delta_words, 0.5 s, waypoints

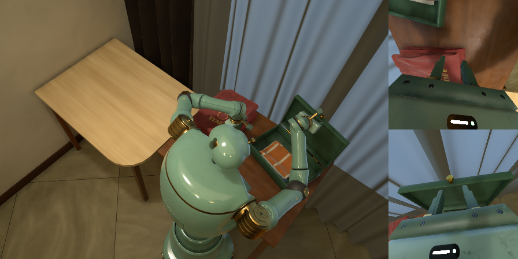R 620 1259 860, 69 54 48, 60 -6 -80, 44. L 242 1414 896, 9 99 6, -83 11 -55, 38. Base. Camera 1615, 1 84 54, 100 -2 0

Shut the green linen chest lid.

R right 12 up 5 away 15 tipaway 5 cw 3 L left 14 up 1 away 2 tipaway 0 B500500500
